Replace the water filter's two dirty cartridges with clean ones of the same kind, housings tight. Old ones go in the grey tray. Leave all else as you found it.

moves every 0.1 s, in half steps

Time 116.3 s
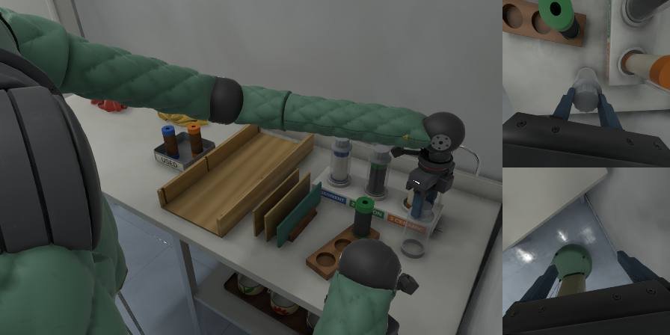C535 R533669353500600500559500419110e474658250 L590665439499600500579500562041e469604478

L497496501500500500490
L496496498500500500490
L496496498500500500490
hold
L497496501
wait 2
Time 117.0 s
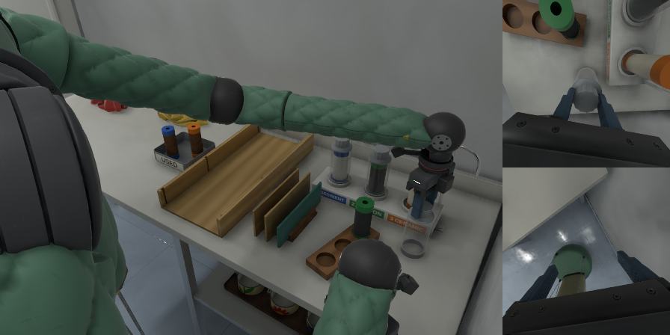C535 R533669353500600500559500419110e474658250 L590665439499600500579501562041e469604478

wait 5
L496494500
hold
hold
L497496501
L497494501
L497480501
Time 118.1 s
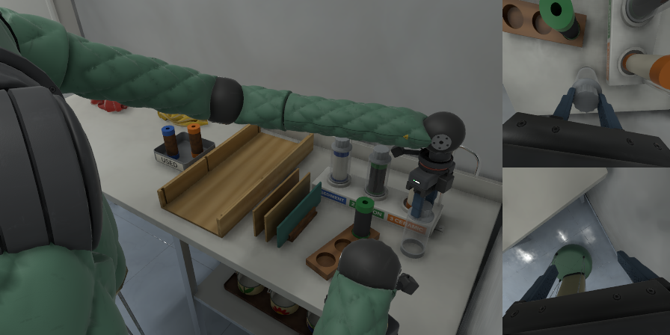C535 R533669353500600500559500419110e474658250 L589665439499600500579501562041e469604478

L497462501
L497436501
L495416502
L496400503
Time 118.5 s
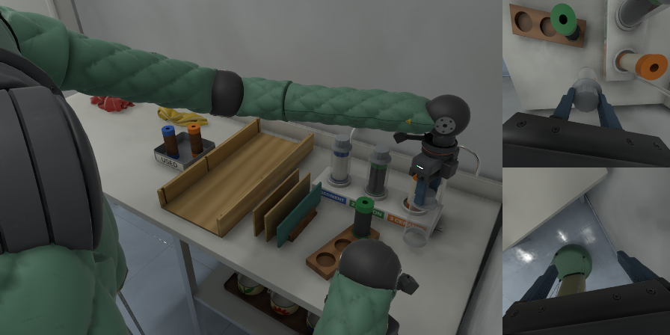C535 R533669353500600500559500419110e474658250 L589653439499600500579500562041e470600481

L498392504500498500500
L499394506500494500500
L501394516500492500500
L507400533498492499500e518460505
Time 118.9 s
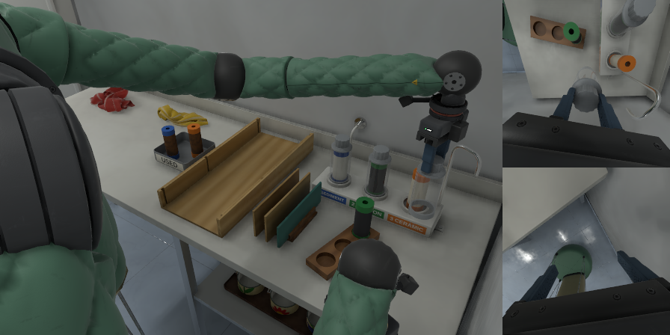C535 R533669352500600500559500419110e474658250 L590630441500600500576500565041e472590485

L513418549498492499500
L517442572500492500500
L521468585500490500500
L521492590500490500500
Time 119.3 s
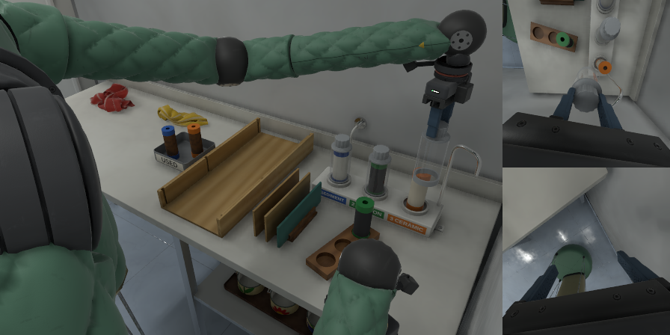C535 R533669353500600500559500419110e474658250 L595618455499600499572501569041e474583488

L519506584501492498500
L513514561501492498500
L505514534503492499500
L501508512
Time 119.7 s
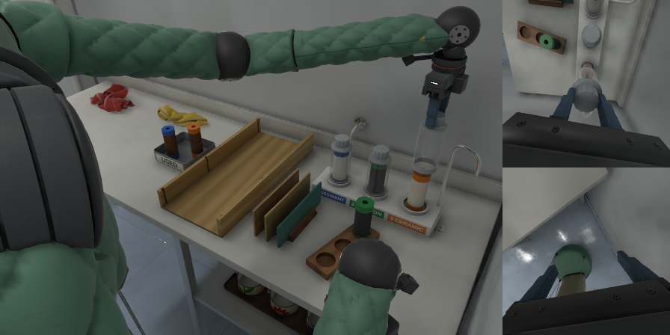C535 R533669353500600500559500419110e474658250 L598621469500600499568501574041e474581489

L496500503500498500500
L496496500
hold
L497498501
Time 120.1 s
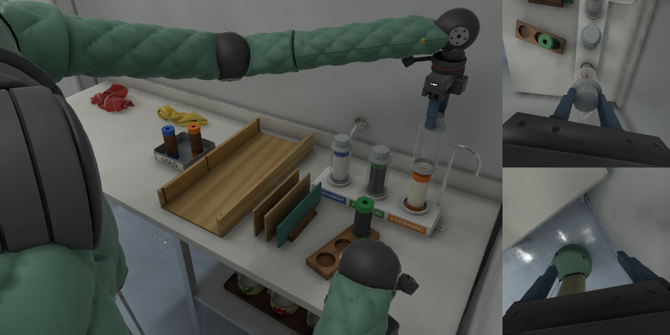C535 R533669352500600500559500419110e474658250 L598621469499600500567501574041e474581489

L496500500501500498500
L495506497
L494514499
L496524500
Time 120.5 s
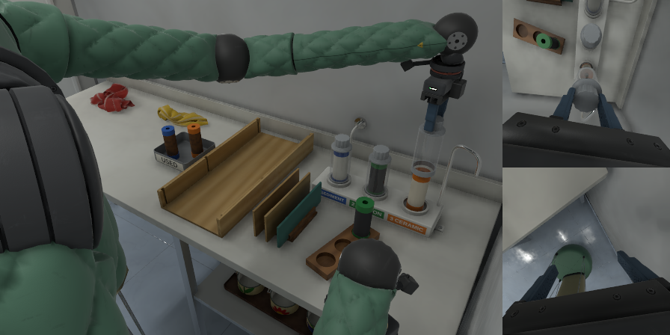C535 R533669353500600500559500419110e474658250 L598624469500600500567500574041e473582489

L496544500
L498562499
L497578501
L497580501
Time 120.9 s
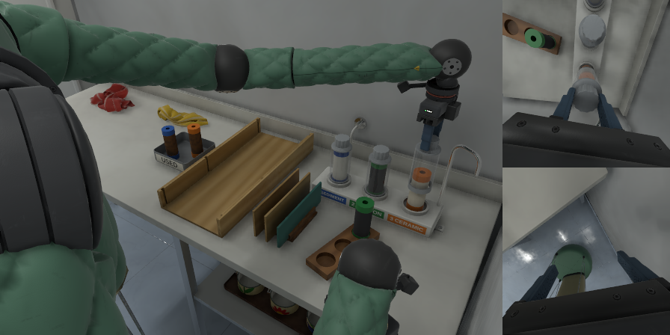C535 R533669352500600500559500419110e474658250 L598640469500600500567500574041e472587487

L496566500
L496542498
L496516500
hold
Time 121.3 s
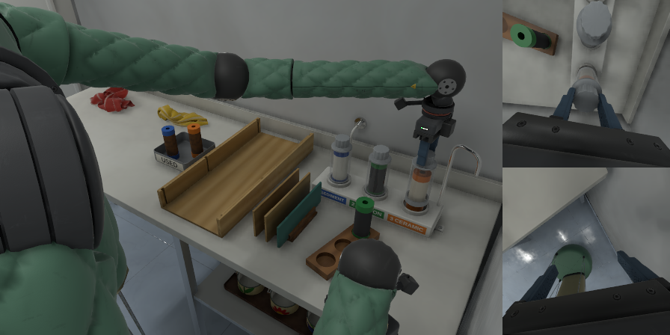C535 R533669353500600500559500419110e474658250 L598648469500600500567500574041e472592485

hold
hold
L496498498
L496502498
L496508498
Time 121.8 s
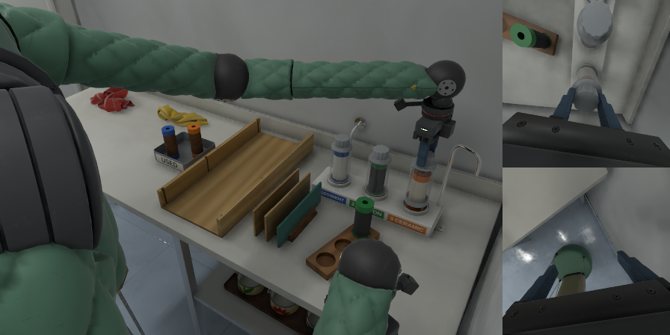C535 R533669353500600500559500419110e474658250 L598649469500600500567500574041e472592484

L498512499
L497514501
L496512500
hold
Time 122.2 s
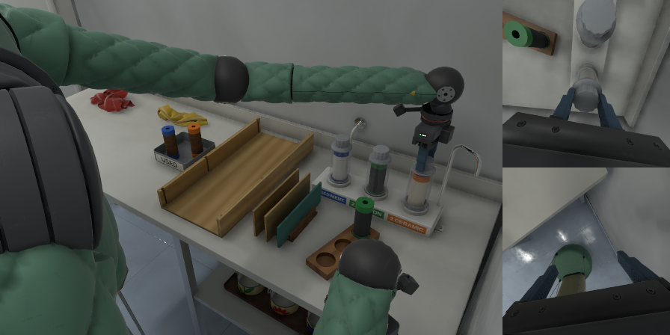C535 R533669353500600500559500419110e474658250 L598653469500600500567500574041e472593484

L497498501
hold
hold
L496496498500546500500
L496496498500592500500
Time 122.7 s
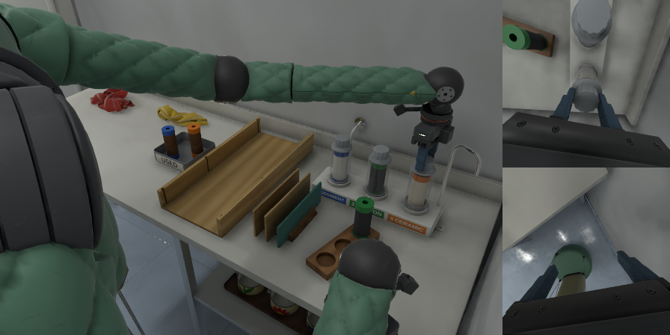C535 R533669353500600500559500419110e474658250 L599653469500600500576500565041e472592484

L496496498500608500500
L496496498500610500500
L496496498500612500500
L496496498500612500500e516484490
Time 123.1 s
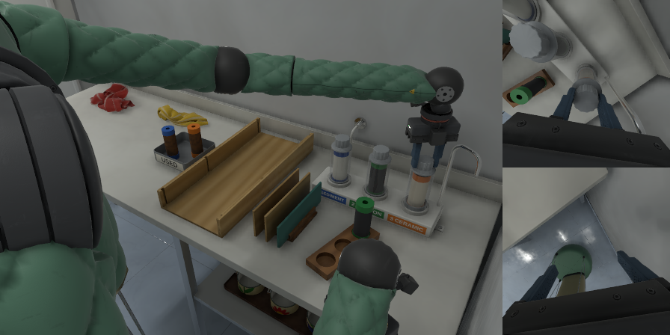C535 R533669353500600500559500419110e474658250 L599653469500600500599500488041e472588486

L496496498500610500500
L496496498500610500500
L496496498501612498500
L496496498501610498500
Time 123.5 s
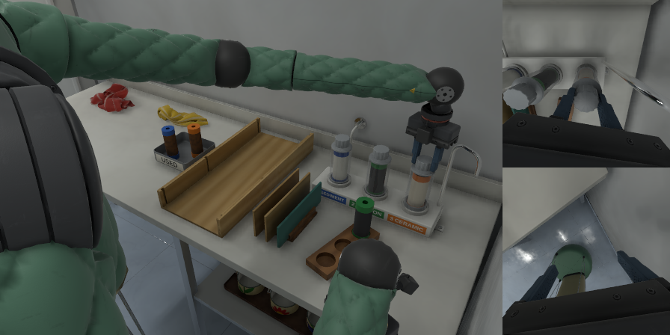C535 R533669353500600500559500419110e474658250 L599653469500600500558500419041e473584488

L496496498500610500500
L496496498500610500500
L496496498500612500500
L496496498500610500500
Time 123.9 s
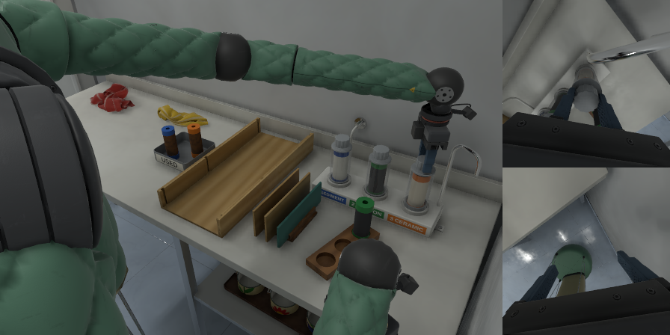C535 R533669353500600500559500419110e474658250 L599653469500600500480500402041e474580489

L496496498500612500500
L496496498500610500500
L495496497500608500500
L495496497500612500500e512498486
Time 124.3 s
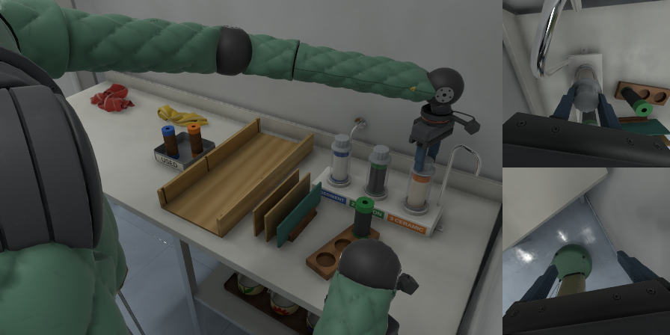C535 R533669353500600500559500419110e474658250 L599653469500600500414500449041e474577490

L496496498500612500500
L495496497500612500500
L495496497500608500500
L496496498500608500500
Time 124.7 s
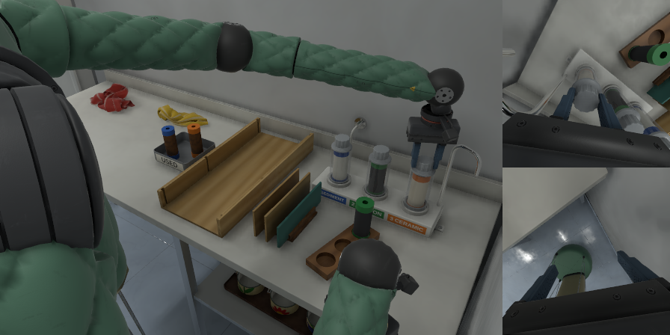C535 R533669353500600500559500419110e474658250 L599653469500600500404500529041e475575490

L495496497500610500500
L495496497500610500500
L496496498500608500500
L495496497500602500513
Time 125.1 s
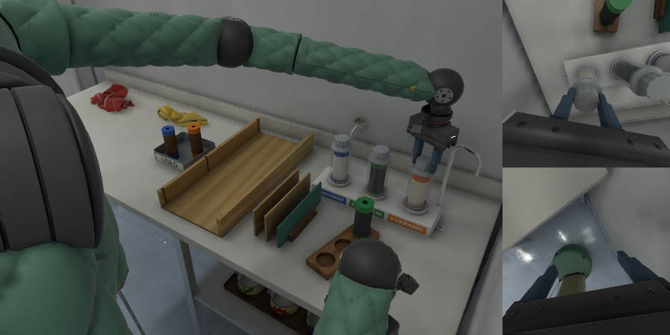C535 R533669353500600500559500419110e474658250 L598654469500600500457500591041e475572491

L495496497500562500500
L496496500500524500500
hold
L497498501500492500500
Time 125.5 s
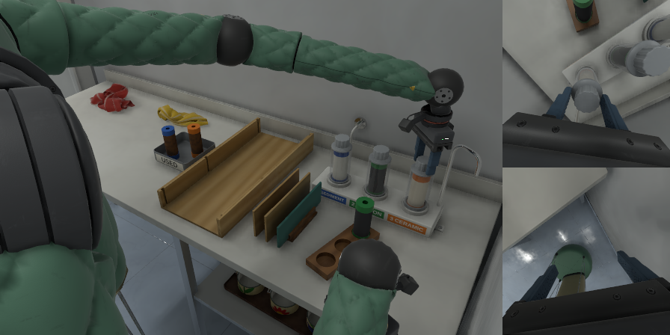C535 R533669352500600500559500419110e474658250 L598654469500600500485500599054e475571491

L497498501500452500500
L497496501500412500500
L496496500500394500500
L496496500500390500500e506524480
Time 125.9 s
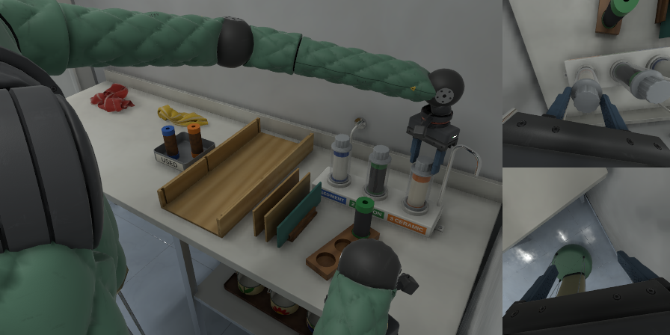C535 R533669353500600500559500419110e474658250 L598654469500600500436500576054e475573491

L497496501501390498500
L497498501501388498500
L496496500500390500500
L496496500498388499500
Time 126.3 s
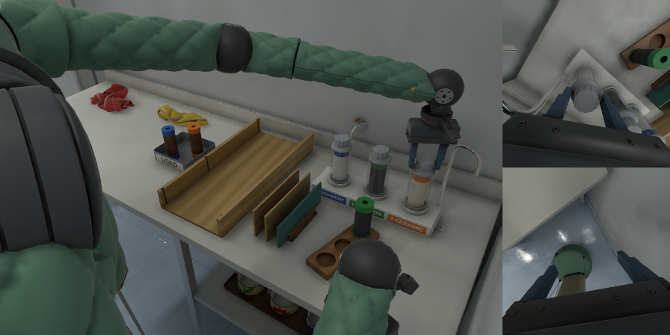C535 R533669353500600500559500419110e474658250 L598654469500600500400500504054e475576490

L498496499499390497500
L497498501500392500500
L496496500500392500500
L496496500500388500500
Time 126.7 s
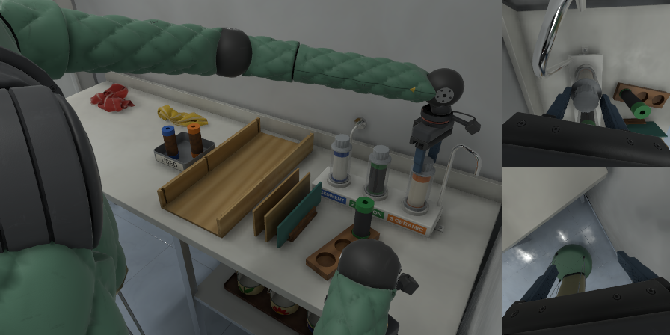C535 R533669353500600500559500419110e474658250 L599654469500600500430500429054e474578489

L496498500500388500500
L497496501500390500500
L497496501500392500500
L496498500500390500500e509522478
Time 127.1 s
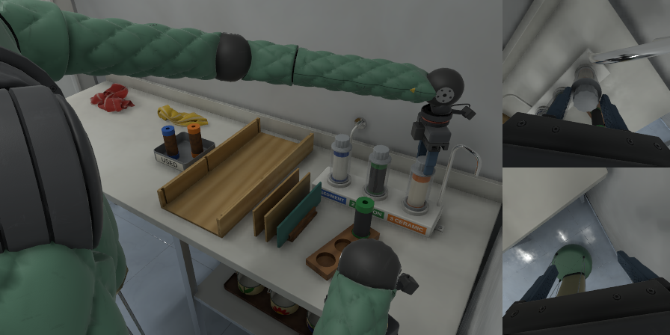C535 R533669353500600500559500419110e474658250 L599654469500600500505500400054e474581489

L496498500501390498500
L496496500500392500500
L497494501500390500500
L496498498500390500500
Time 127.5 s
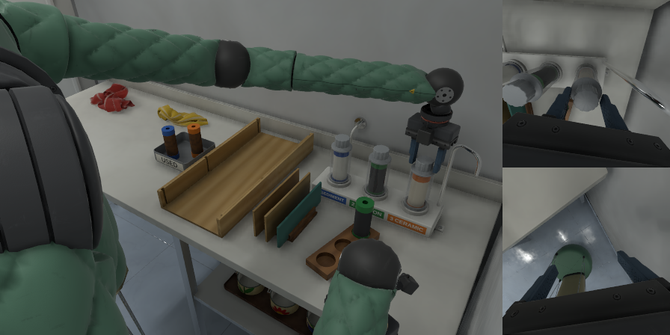C535 R533669353500600500559500419110e474658250 L599653469500600500577500437054e473585487

L496498500500390500500
L497496501500392500500e509522473
L497496501500392500500
L496498500500392500500
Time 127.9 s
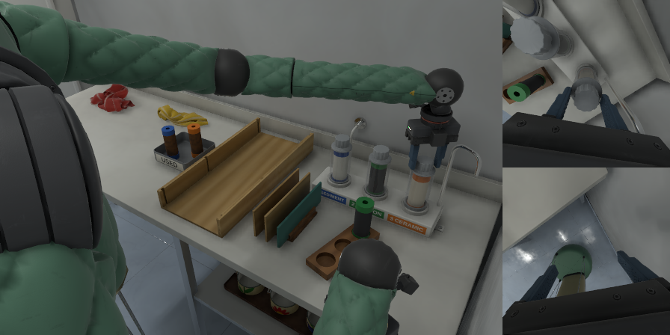C535 R533669353500600500559500419110e474658250 L598654469500600500599500515054e472590485

L496496500500390500500
L496496498500400500500
L496498498500436500500
L498496499500476500500
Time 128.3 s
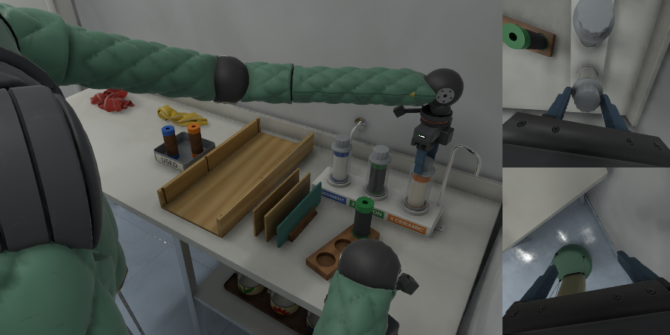C535 R533669353500600500559500419110e474658250 L598654469500600500567500574054e472593483

L497496501
L497496501500500500460
L495496502500500500460
L496496500500500500460
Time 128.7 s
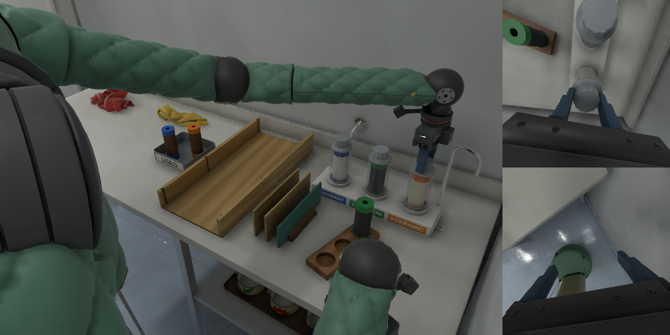C535 R533669353500600500559500419110e474658250 L599654469500600500566500575041e472593483

L494496499500500500490
L494496499500502500490
L494496499500502500490
L495496497500500500500
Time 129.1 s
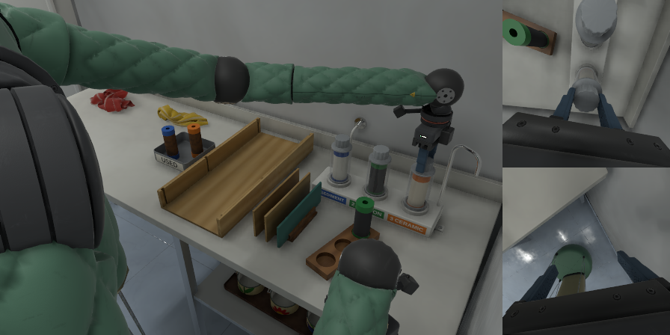C535 R533669353500600500559500419110e474658250 L599654469500600500566500575041e472593483

hold
hold
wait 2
L494496499500546500500
L494496499500592500500
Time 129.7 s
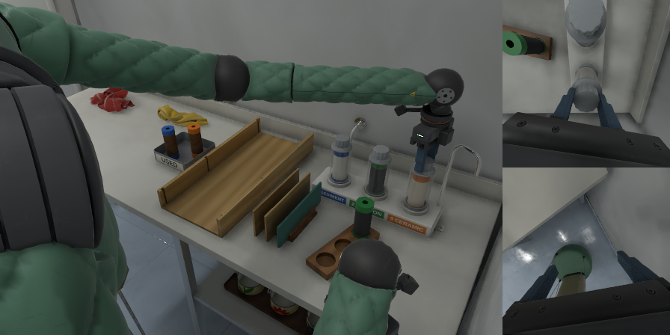C535 R533669353500600500559500419110e474658250 L599654469500600500582500558041e472593484

L494496499500610500500
L496496500500612500500
L496496498500612500500
L496496498501612498500
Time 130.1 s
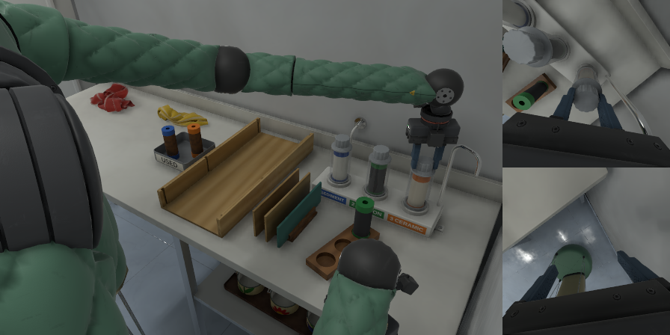C535 R533669353500600500559500419110e474658250 L598654469500600499598500479041e473588486

L496496498501612498500
L496496500501610498500e516490490
L496496500501610498500
L496496498501608498500
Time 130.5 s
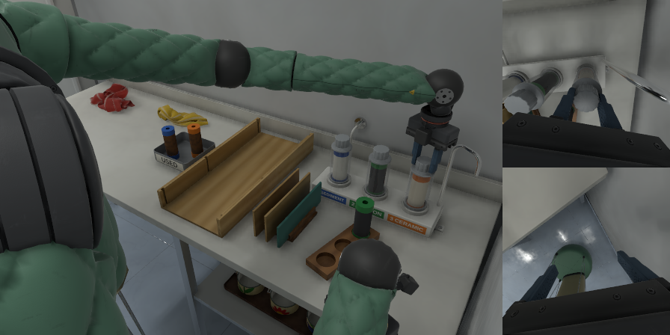C535 R533669353500600500559500419110e474658250 L598654469500600500550500413041e473585488

L496496498500610500500
L496496498500610500500
L496496498500608500500
L496496498500608500500
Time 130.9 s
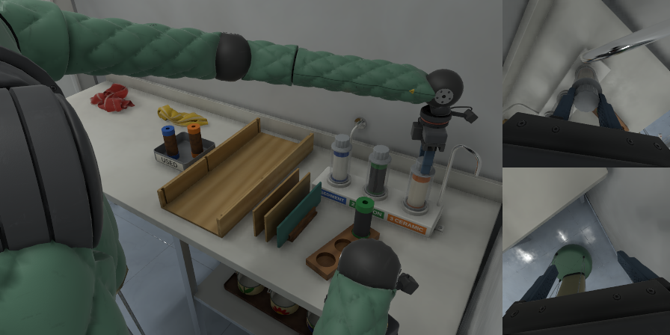C535 R533669353500600500559500419110e474658250 L598654469500600500470500405041e474581489

L496496498500612500500
L496496498500610500500
L496496498500612500500
L496496498500608500500
